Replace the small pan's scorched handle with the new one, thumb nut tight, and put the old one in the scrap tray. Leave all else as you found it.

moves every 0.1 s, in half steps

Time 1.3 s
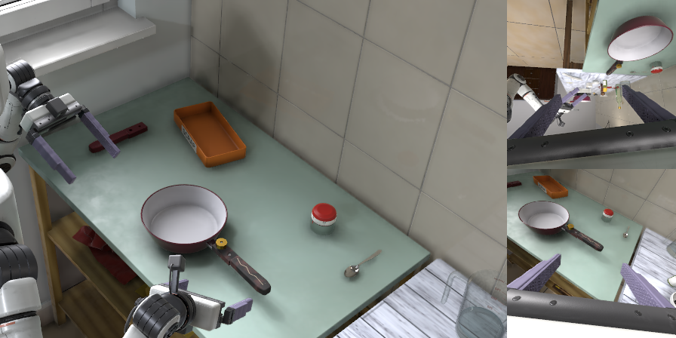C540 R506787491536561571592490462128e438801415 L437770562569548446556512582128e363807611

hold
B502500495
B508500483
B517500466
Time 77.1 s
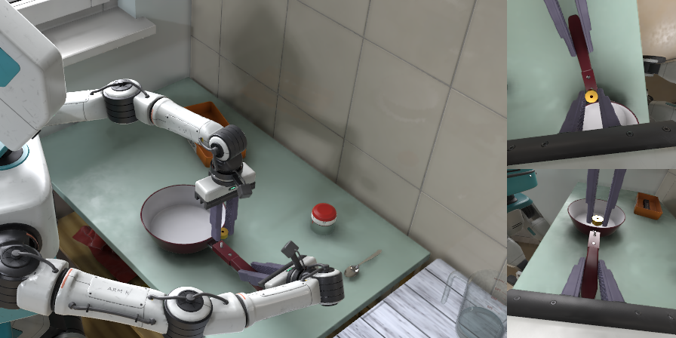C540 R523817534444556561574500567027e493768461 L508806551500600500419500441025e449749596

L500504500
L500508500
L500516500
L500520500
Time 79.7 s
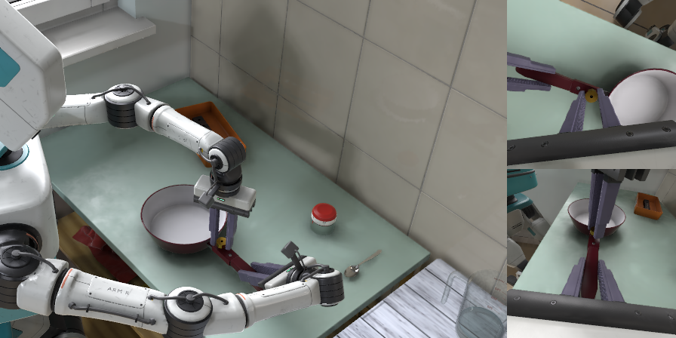C540 R523817533444556561574501567027e493768461 L508814551500600500409500543025e449753596

L500504500498612499500
L500504500498610499500
L500504500500610500500
L500504500500612500500
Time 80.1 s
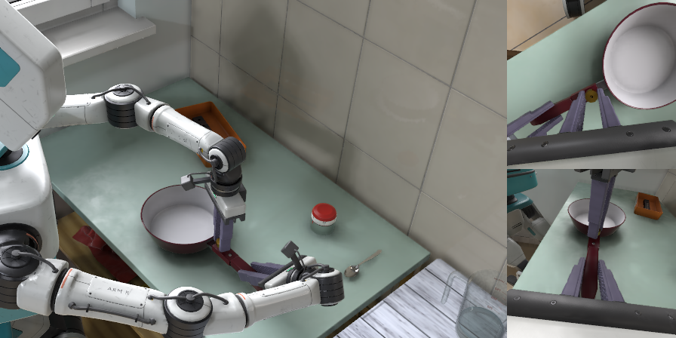C540 R523817533444556561574501567027e493768461 L508814551500600500471500596025e449752596

L500504500498612499500
L500504500498612499500
L500504500498612499500
L500504500498610499500
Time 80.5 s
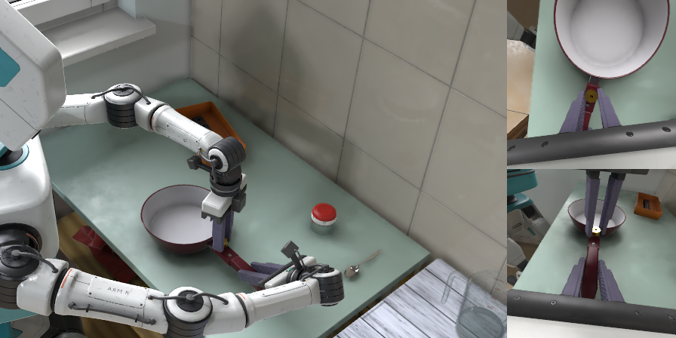C540 R523817533444556561574501567027e493768461 L508814550500600500552500585025e449752596

L500504500498610499500
L500504500498612499500
L500504500498612499500
L500504500498612499500
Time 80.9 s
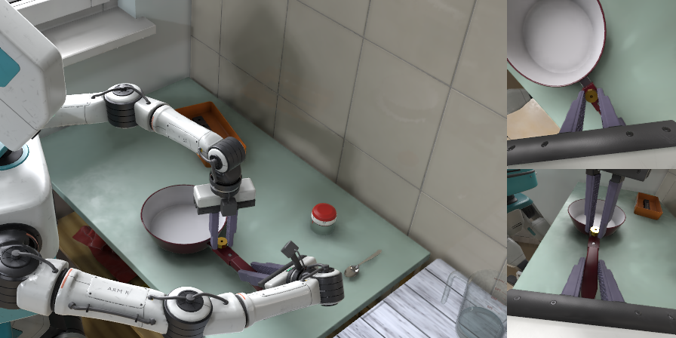C540 R523817533444556561574501567027e493768461 L508814550500600500598500519025e449752597

L500504500500612500500
L502504501500610500500
L502504501498610499500
L502504501498612499500
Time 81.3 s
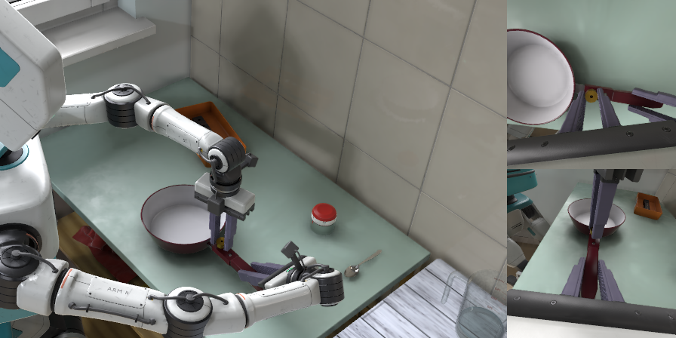C540 R523817533444556561574500567027e493768461 L508814550500600500580500440025e449752597

L502504501498612499500
L502504501500610500500
L502504501500610500500
L502504501498612499500
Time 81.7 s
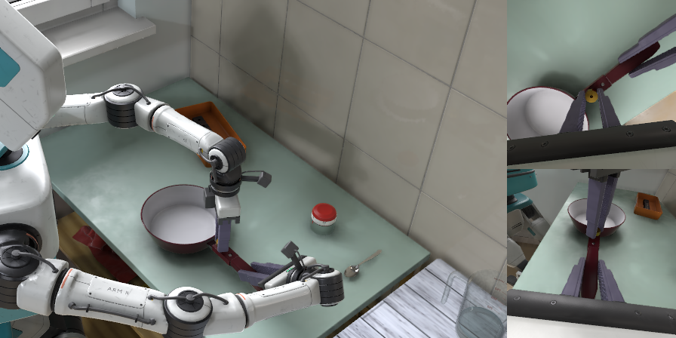C540 R523817533444556561574501567027e493768461 L508814551500600500509500400025e449752596

L500504500498612499500
L500504500498604499511
L502504501500564500500
L502504501500522500500
